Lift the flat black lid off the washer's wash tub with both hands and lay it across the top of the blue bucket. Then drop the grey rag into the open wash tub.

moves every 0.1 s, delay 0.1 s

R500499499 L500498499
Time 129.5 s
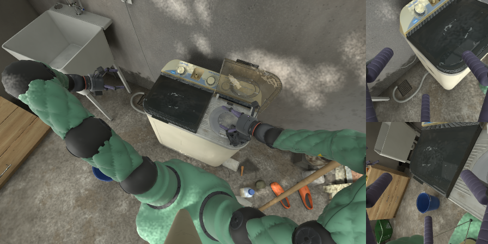C565 R548672339440546566580532550102e590567256 L412673388571553546563479425102e405577312

R500497501 L496504491500498501500
R498495505499498499500 L489514479499495503500
R497493509498497499500 L482525465498492505500
R496492512497496499500 L476533456497489507500
R496492515497496499500 L473539450496488507500
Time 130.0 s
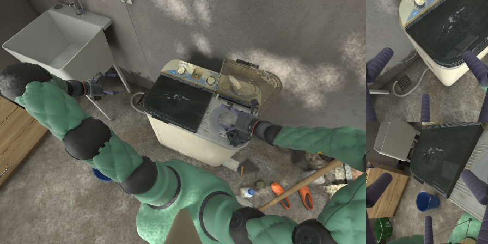C565 R547671341439548564579532551102e590567257 L408678382567556549568481429102e404577309

R495491516497496499500 L472541448496487508500
R495490517497495498500 L472543448496487508500
R494489518497495498500 L473544449496487508500
R495489519496495498500 L474546450496487508500
R494489519496495498500 L475548451496488508500
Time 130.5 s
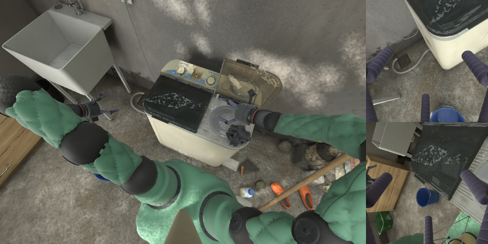C565 R545667348437552557577533555102e588565261 L397695362551565557581485444102e399579302

R495489519496495498500 L476550452496488508500
R494489519496495498500 L476551453496488508500
R494489520496495498500 L477552454496488507500
R494489520497494498500 L478553456496488507500
R494489519497494498500 L479555457496488507500
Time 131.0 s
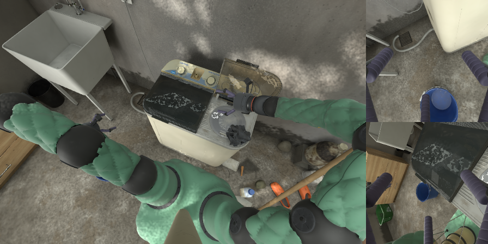C565 R543664356434557550574535558102e586564267 L387716344535572560591491458102e392588296

R495489519497494498500 L480556458496488507500
R495489519496495499500 L481557459496488507500
R494488519496495499500 L482558460496489507500
R494489519496495498500 L483559462496489507500
R494489519496495498500 L484560464497489507500
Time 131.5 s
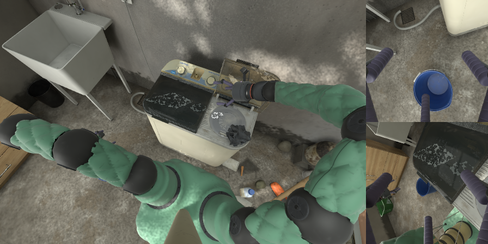C565 R540660365432561541570536562102e584564273 L379740328518577561596498474102e384605290

R495490517497495498500 L485561465497489507500
R496490516497496498500 L486562465497489507500
R496491514497496499500 L487559467497490507500
R496491513497496499500 L488555470497491506500
R497493510 L491541477498493505500
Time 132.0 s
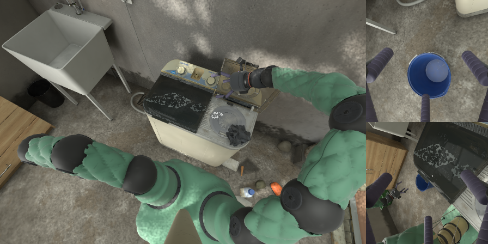C565 R538656372431564534567537565102e582566279 L373765314503580559599506487102e380627283

L494524486
hold
L499502497499499501500
L500499499
hold
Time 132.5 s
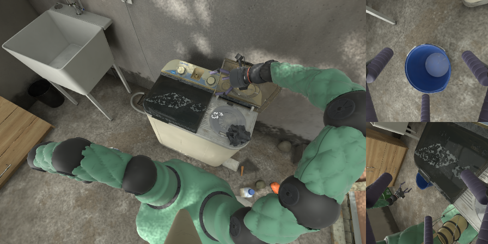C565 R537655374431565531565538565102e581567282 L371773310497581558599509492102e380637280

hold
hold
R501498498 L500497499
R501497498
hold
R501497498
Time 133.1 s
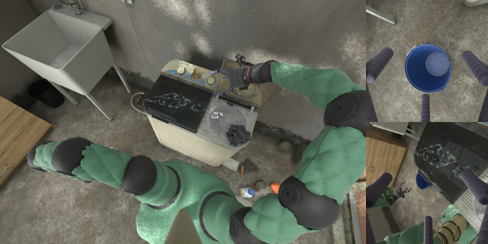C565 R537655374431565531565538565102e581567282 L371773310497582558599509492102e380636280

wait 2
R500500498 L500499499
R500503498e500505501 L500502499e498505501
R500508498e500509501 L500508499
R500514499e500517501 L501514499e498516501
R501519499e499523501 L501520499e499522500
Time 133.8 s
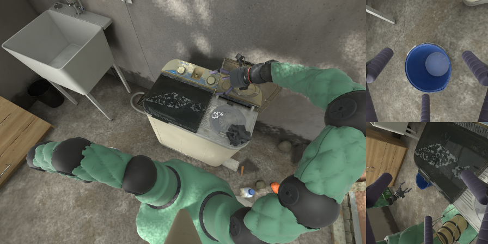C565 R537655374431565531565538565102e581566282 L371773310497582558599509492102e380636280

R501525499e500526502 L501525499e500528500
R501529499e500529503 L501529499e500532500
R501531498e501529504 L500530500e501533501
R500529498e500529502 L500528500e500531500
R501526498e500528501 L500526500e500529500
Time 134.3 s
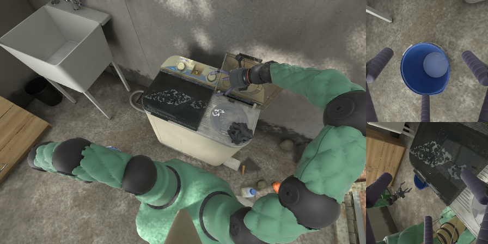C565 R537656374431565531565538565102e581567282 L371775310497582558599509492102e380638280

R500524499e499527501 L501525499e500527500
R501522499e500525501 L500522499e500525500
R500523499e500526501 L500523499e500525500
R500525499e500528501 L500525499e500527500
R500528498e499531500 L501527499e500530501
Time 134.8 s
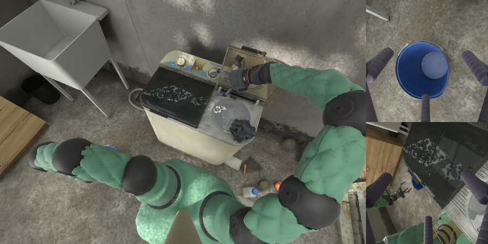C565 R537656374431565531565538565102e581567282 L371775310497582558599509492102e380638280

R501528499e500531501 L500528499e500531500
R501528499e500531501 L500528499e500531500
R501529499e500531501 L500529499e500531500
R500529498e500531501 L500529500e500531500
R500528498e499531501 L500528500e500531501
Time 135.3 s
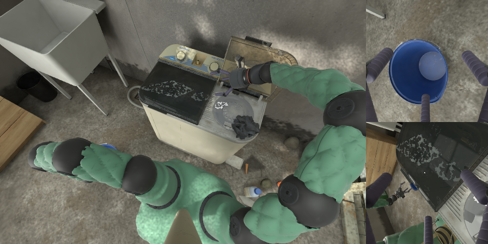C565 R537656374431565531565538565102e581567282 L371775310497582558599509492102e380638280

R500526498e500528501 L500526500e500528501
R501526499e500529501 L500526499e500529500
R501528499e500530501 L501527499e500530500
R501528499e499531501 L501528499e500531501
R500524499e499527501 L500524499e500527500
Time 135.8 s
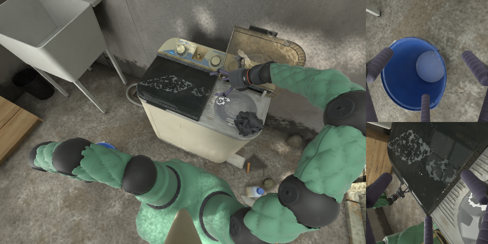C565 R537656374431565531565538565102e581567282 L371775310497582558599509492102e380638280

R500522499e500525501 L500523500e500525500
R500524499e500526501 L500524500e500526500
R500525499e500528501 L501525500e500527500
R500523499e499528499 L500522499e500525500
R501517499e499523498 L500517499e500520500
